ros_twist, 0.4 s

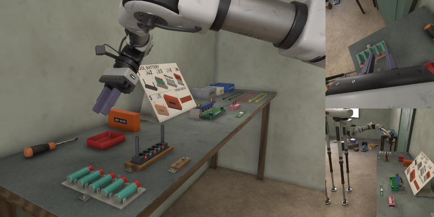R 801 60 179, 13 62 -77, 97 -25 -4, 30. Base. Camera 320 520 323, 52 -83 -22, -85 -53 -1

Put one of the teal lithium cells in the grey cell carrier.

twist: {linear: {x: 0.051, y: 0.124, z: -0.171}, angular: {x: 0.19, y: -0.12, z: 0.47}}
gripper: {position: 0.030}
cmd_vel: {linear: {x: 0.000, y: 0.000}, angular: {z: 0.000}}
